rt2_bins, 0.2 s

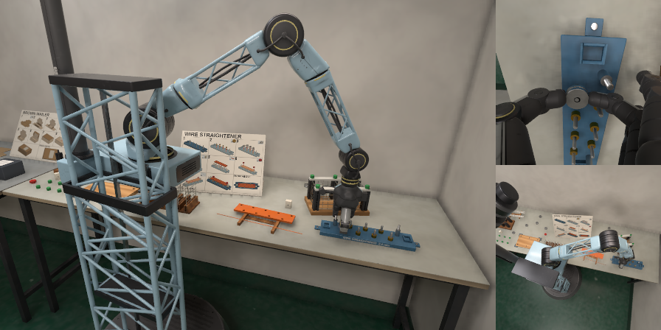R 341 -627 37, 0 -1 -100, 99 13 0, 28, tips 0 -28 157, 30 95 176, 0 23 160, -30 103 173. Base. Camera -694 -687 653, 85 38 -36, 41 -91 2

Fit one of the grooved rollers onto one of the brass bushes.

0 128 128 123 128 128 128 233 128 128 128 128 128 128 128 128 128 128 128 128 128 128 128
